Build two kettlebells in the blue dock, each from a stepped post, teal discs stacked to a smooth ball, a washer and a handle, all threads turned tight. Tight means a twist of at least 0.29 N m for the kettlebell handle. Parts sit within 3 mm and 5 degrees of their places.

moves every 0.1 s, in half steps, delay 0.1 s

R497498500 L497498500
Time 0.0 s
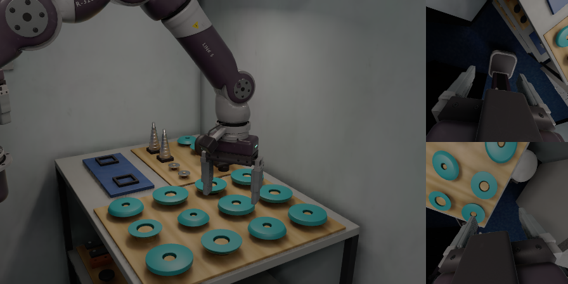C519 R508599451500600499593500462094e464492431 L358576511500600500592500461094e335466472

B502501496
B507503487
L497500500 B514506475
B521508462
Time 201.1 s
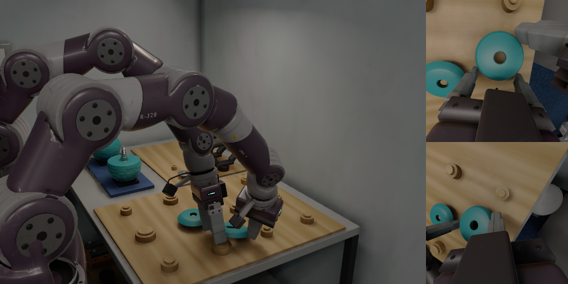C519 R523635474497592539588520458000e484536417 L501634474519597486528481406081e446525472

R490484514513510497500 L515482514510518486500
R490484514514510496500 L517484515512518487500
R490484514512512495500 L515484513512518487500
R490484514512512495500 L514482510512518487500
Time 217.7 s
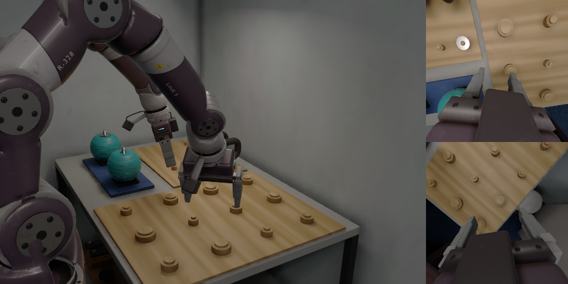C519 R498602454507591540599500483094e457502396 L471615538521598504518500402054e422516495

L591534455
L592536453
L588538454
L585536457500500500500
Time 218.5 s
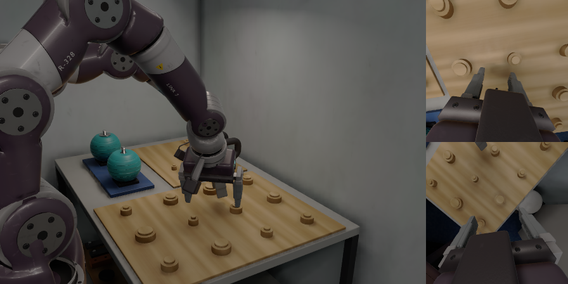C519 R499602454507591540599500483094e457502396 L506629521519598504518500402054e445533491

hold
hold
hold
hold
L498500501
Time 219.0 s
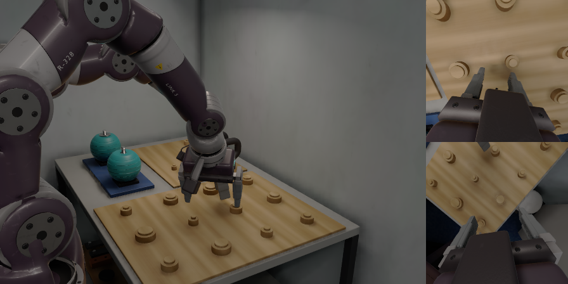C519 R498602454507591540599500483094e457502396 L507630521520598504518500402054e446533491

hold
hold
hold
B500504500
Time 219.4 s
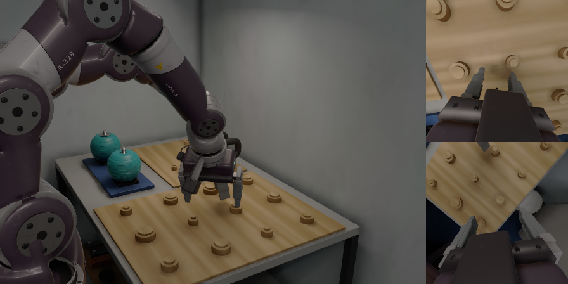C519 R498602454507591540599500483094e457502396 L507630521520598504518500402054e446534491

B500514500
B500528500
B500540499
L493500509 B501550499
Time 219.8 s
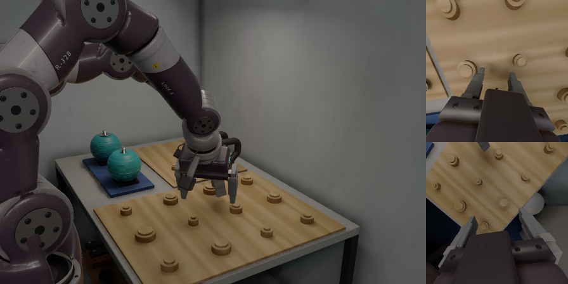C519 R493602463507591540599500483094e452502406 L501630530520598504518501402054e440534500

B501558500
B500562500
B500561499
B501557499
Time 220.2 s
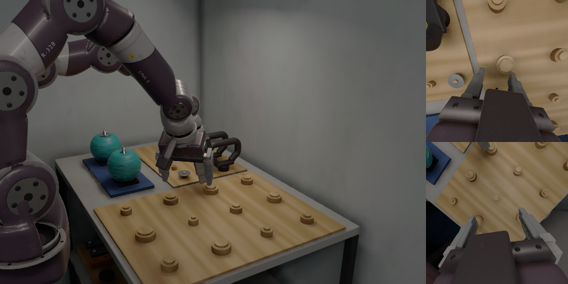C519 R482602483507591540599500483094e442502422 L490630550520598504518500402054e431534517

B501551500
B500541500
B500529500
B500515500
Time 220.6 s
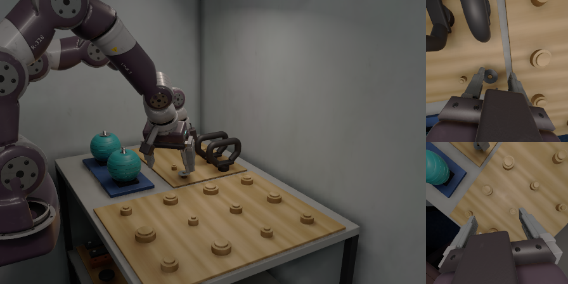C519 R472602501507591540598500483094e431502441 L480630568520598503518500402054e420534536

hold
hold
hold
hold
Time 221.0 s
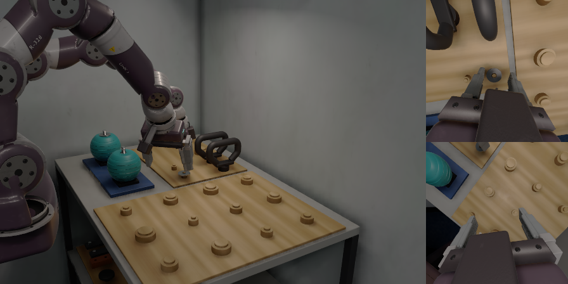C519 R471602502507591540598500483094e430502445 L480630569520598504518500402054e418534539

hold
hold
hold
hold
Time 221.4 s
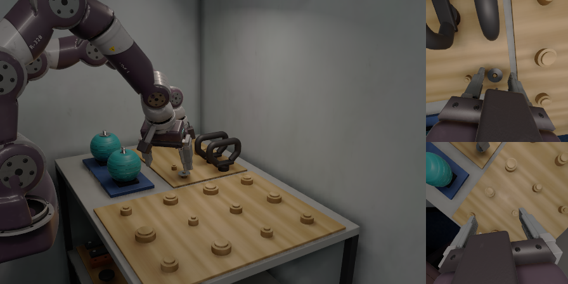C519 R471602502507591540598500483094e430502445 L479630569520598504518500402054e418534539

hold
hold
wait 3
L494512500
L491526502
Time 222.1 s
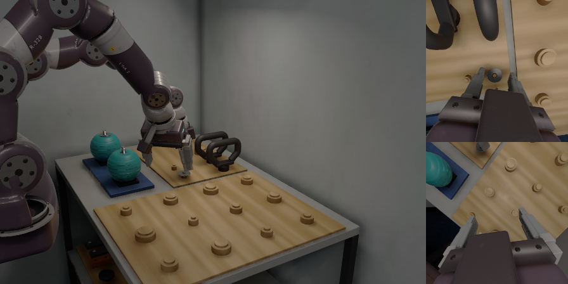C519 R471602502507591540598500483094e430502445 L479630569520598504518500402054e418534539

L491530502
L496524501
L498514499
hold
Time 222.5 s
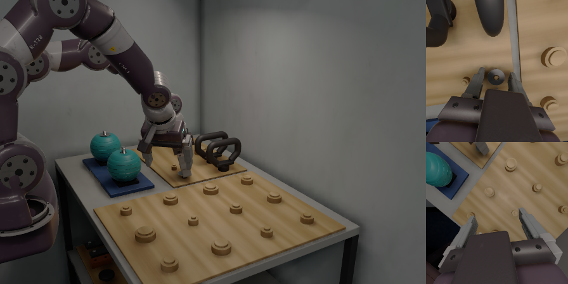C519 R471602502507591540598500483094e430502445 L478636570520598504518500402054e419537540

hold
L498498499500500500476
hold
hold
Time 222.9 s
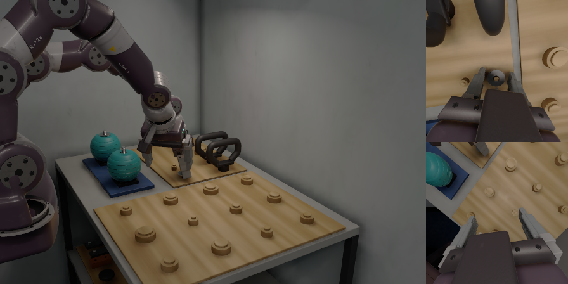C519 R471602502507591540598500483094e430502445 L478637570520598504518500402038e419537540

hold
L498496499
L499482498
L493462496
L474442491
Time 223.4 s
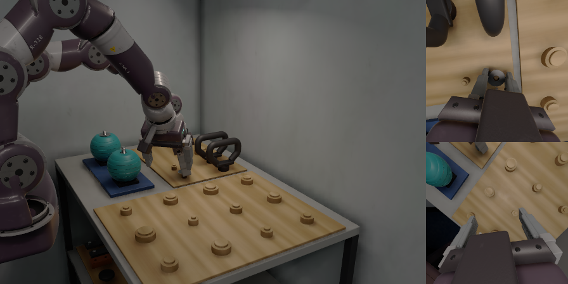C519 R471602502507591540598500483094e430502445 L478635570520598504518500402038e419536540

L454426487
L434422482
L423426477
L418434475
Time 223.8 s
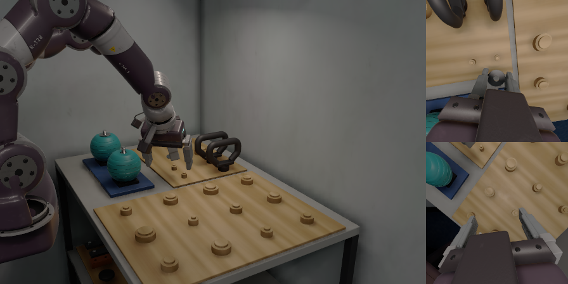C519 R471602502507591540599500483094e430502445 L465618566521598504518500402038e406519535

L414438474499500502500
L410444473
L408450473
L408464473
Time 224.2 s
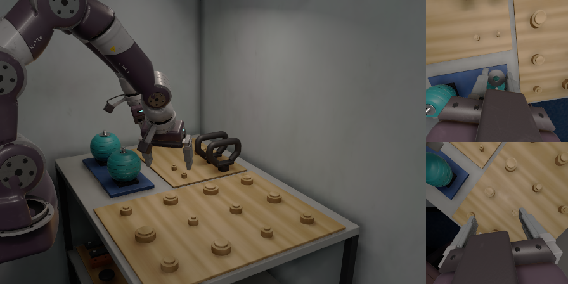C519 R471602502507591540599500483094e430502445 L446606561522598504518500402038e389506527

L412482474
L436506482
L465520490
L487516494
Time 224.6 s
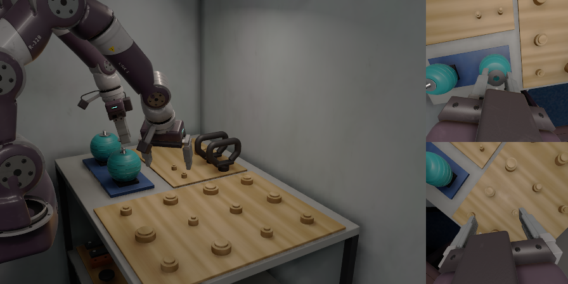C519 R471602502507591540598500483094e430502445 L433605557521598504518500402038e381503523

Le509496507
hold
L498500499
hold
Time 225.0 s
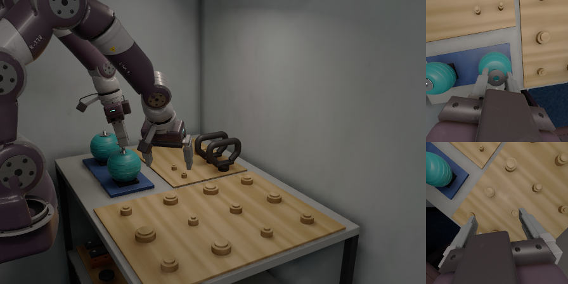C519 R471602502507591540598500483094e430502445 L432607557520598504518500402038e381503523

hold
hold
L500508500
L499520502
L499524502
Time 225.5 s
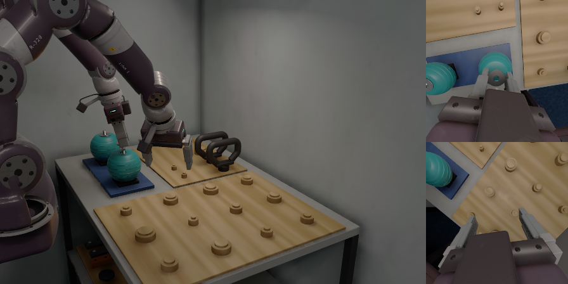C519 R471602502507591540598500483094e430502445 L433608557520598504518500402038e382503524

L498518499
L498508499
L498502499
hold
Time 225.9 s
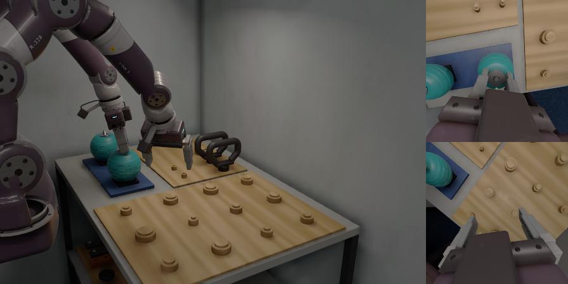C519 R471602502507591540598500483094e430502445 L433612557520598504518500402038e384505526

L499498498
L499498498
L499506498
L496512499500500500511
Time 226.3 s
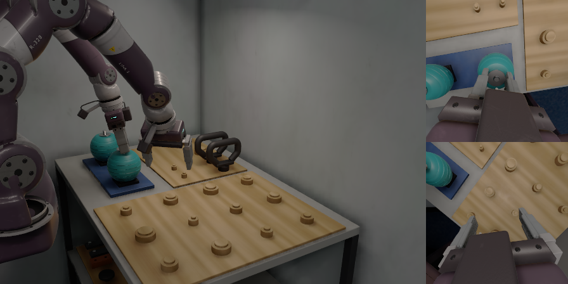C519 R471602502507591540598500483094e430502445 L433613557520598504518500402038e384505526

L496508499
L498504499
hold
L498500499
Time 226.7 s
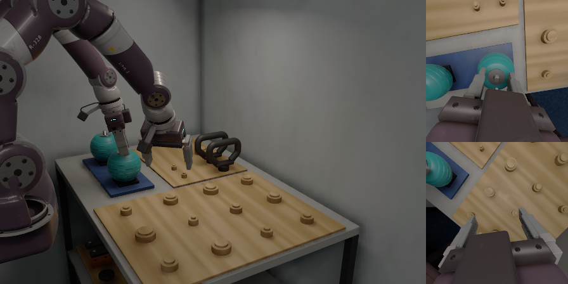C519 R471602502507591540598500483094e430502445 L433613557520598504518500402049e385506526

L500484500
L506464502
L527454516501496496500
L553458535502492492500
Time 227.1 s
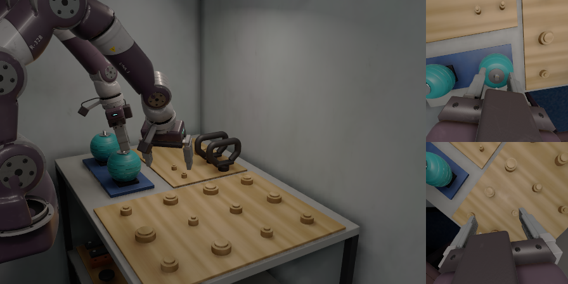C519 R471602502507591540598500483094e430502445 L434609558521598504518500402049e383504525

L570484548503490490500
L579514553505488491500
L579536553505488489500
L574548549505490489500
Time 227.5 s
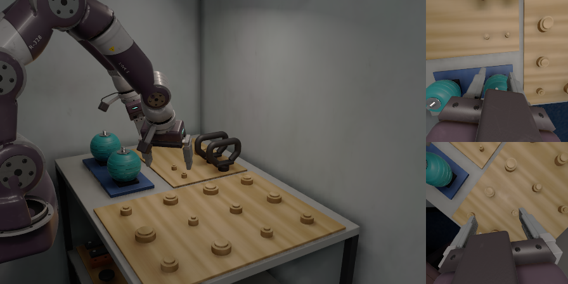C519 R471602502507591540598500483094e430502445 L449608569526596508526501403049e390507530

L566554545505490489500
L562556540505490489500
L547548532505492491500
L532536521
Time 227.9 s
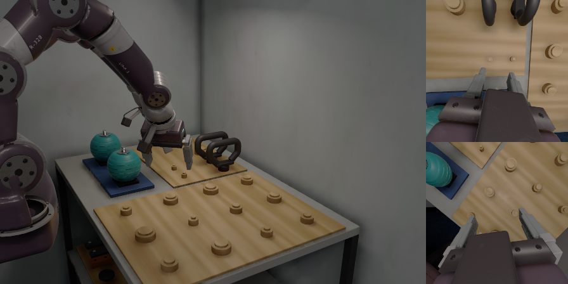C519 R471602502507591540598500483094e430502445 L465621579532594513533501406049e405521540

L514518510501498496500
L504504501
hold
hold
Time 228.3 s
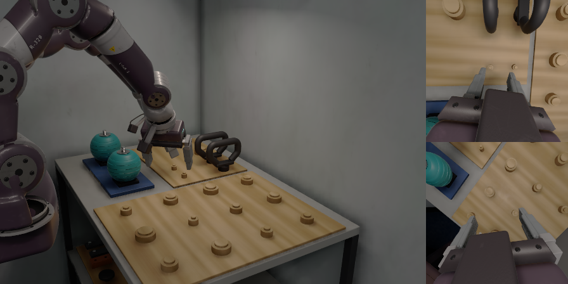C519 R471602502507591540598500483094e430502445 L467623580533593513534501406049e406523541

L498498499
R498490499e502492501 L498490499e502490501
R498476499e502478501 L498476499e502476501
R499462498e502464501 L499460498e502462501
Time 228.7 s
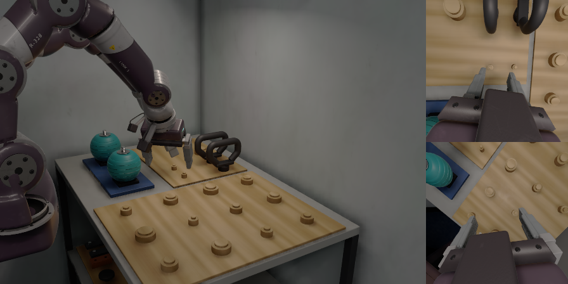C519 R471601502507591540598500483094e429502445 L467622580533593513534501406049e406523541

R499450498e500456500 L499450498e500454500
R499442498e497450497 L499442498e499448498
R498446499e500452500 L498446499e499450498
R498452499e501454502 L498452499e500454500
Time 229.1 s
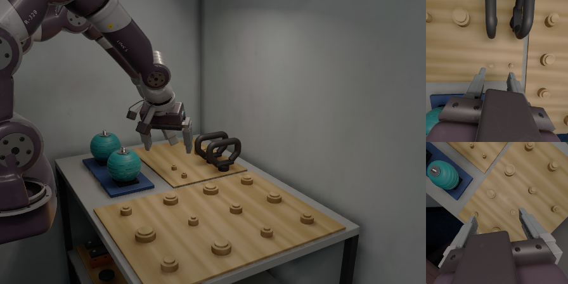C519 R471590502507591540598500483094e429492444 L467611580533593513534501406049e406513541

R499454498e502456501 L500454500e502456501
R501454498e502456501 L500454500e502456501
R499454498e501456502 L499454498e500456500
R498462499e505458504 L499460498e502460501
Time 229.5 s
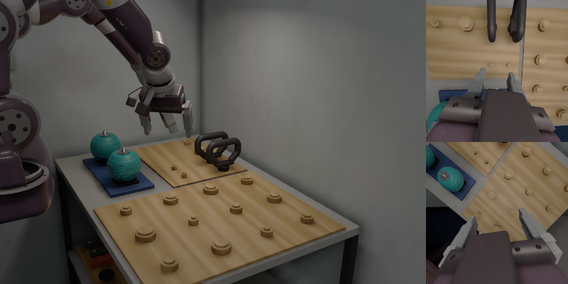C519 R471579502507591540598500483094e429480444 L467600580533593513534501406049e406500541

R498474499e507468506 L499472498e506470502
hold
R499496498
hold
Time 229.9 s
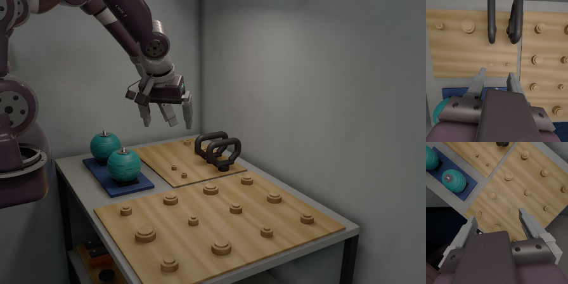C519 R471576502507591540598500483094e430476445 L467597580533593513534501406049e407497542

hold
hold
L514500510502498499500
L533506524504494495500
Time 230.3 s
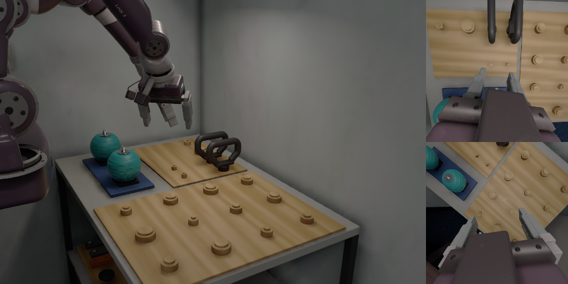C519 R471576502507591540598500483094e430476445 L467597581533593513534501406049e406496541

L554512536502492492500
L570516546503490490500
L577518552505488489500
L579518553505488489500
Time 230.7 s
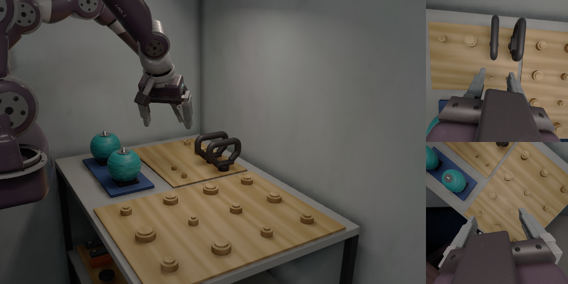C519 R471576502507591540598500483094e430476445 L480600589537591517541501409049e413504545

L579518553506488487500
L575518550506488487500
L562514540505490491500
L542508528504494493500
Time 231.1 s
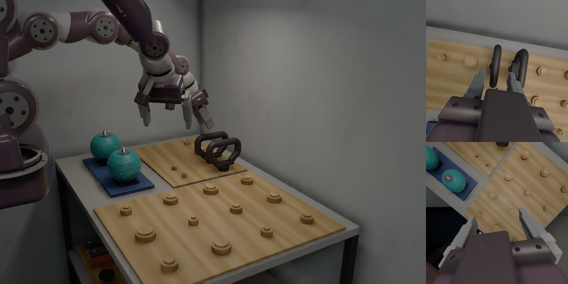C519 R471576502507591540598500483094e429476445 L498605602541588524549501413049e423525551

L521502514
hold
hold
L499496498501500498500
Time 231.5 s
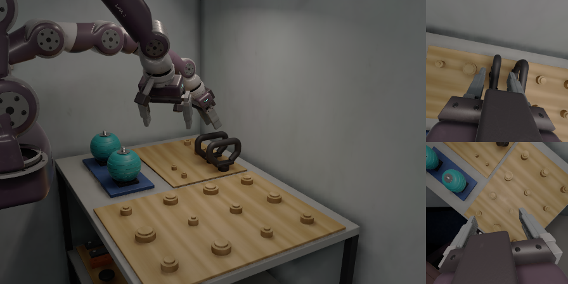C519 R471576502507591540598500483094e429475444 L500606604543587525550501413049e424528552

hold
hold
L496516499
L496532499
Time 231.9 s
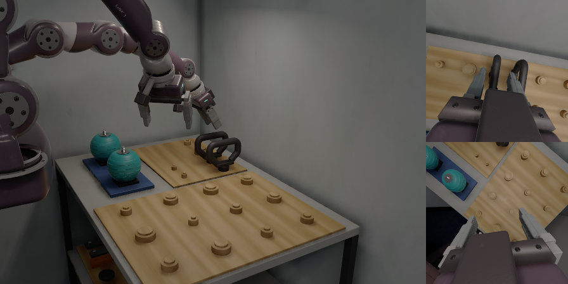C519 R471576502507591540598500483094e429476445 L501607604543586525550500413049e424529552

L497540497
L497538497
L499536498
L498528499
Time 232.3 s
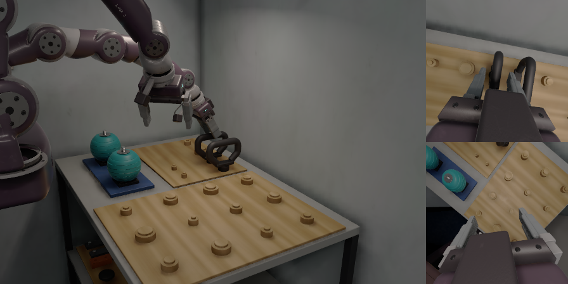C519 R471576502507591540598500483094e429476445 L500616604543587525550500413049e425535552

L498516499
hold
L499498498
L497498497500500500465
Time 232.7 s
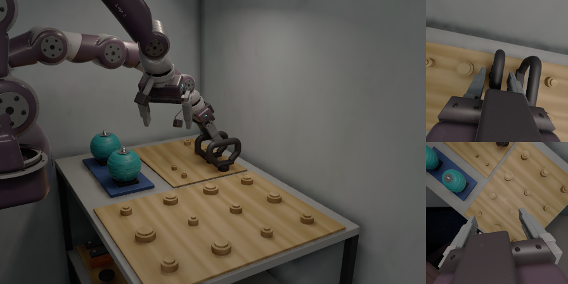C519 R471576502507591540598500483094e429476445 L500618604543587525550500413049e425537553

hold
hold
hold
L499494498
L499480498
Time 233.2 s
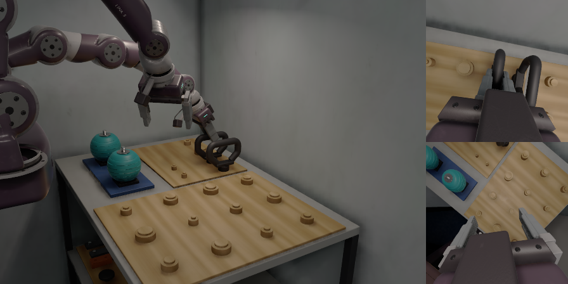C519 R471576502507591540598500483094e429476445 L500618604543587525550500413023e425537553

L494460498
L474432497
L448416494
L422422491
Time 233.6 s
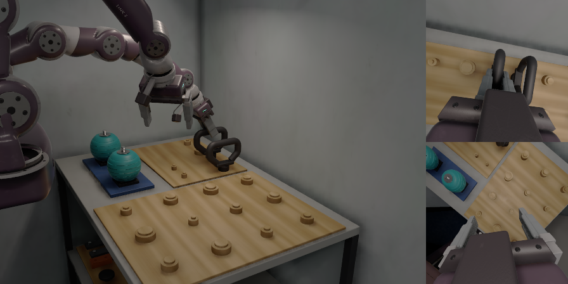C519 R471576502507591540599500483094e429475444 L497610604543586525550500413023e421523552

L405438492
L396450492
L396454494
L394458494
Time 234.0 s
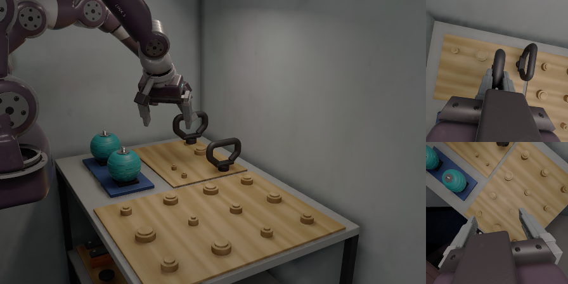C519 R471576502507591540599500483094e429476445 L479599602544586525550500413022e411508550

L392458491
L391462491
L391466491
L391470491
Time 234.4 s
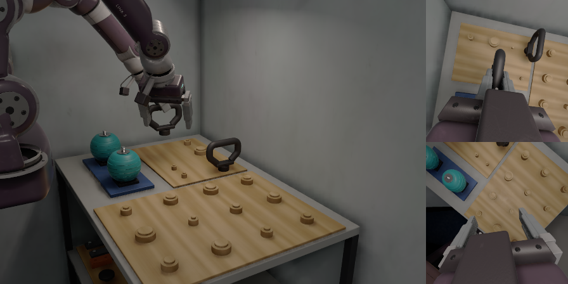C519 R471576502507591540599500483094e429476445 L454590601544586525550500413022e392494545

L391472491
L391474491
L390478492502498501500
L392486491e449482475
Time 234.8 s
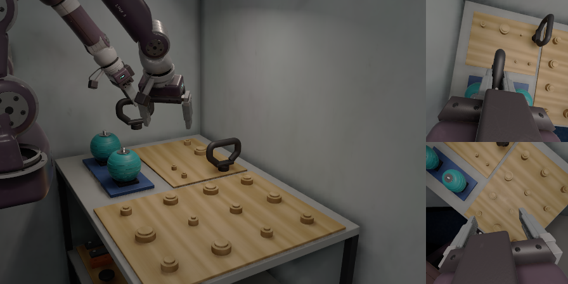C519 R471576502507591540599500483094e430476445 L430585599544586525550500413022e377490538

Re501500502 L399494491e459478491
Re500502500 L421500493e473482501
L448504494e484494504
L474502497e493498504
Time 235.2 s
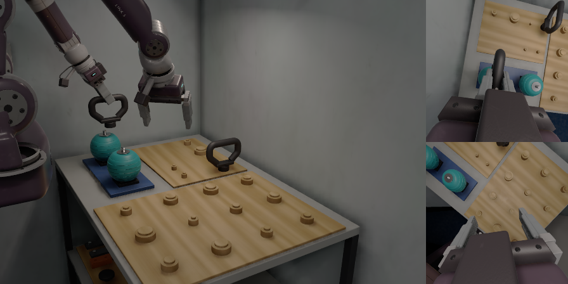C519 R471576502507591540598500483094e430476445 L411585598544586526550500413022e370486536

hold
hold
L499494496500500500500
hold
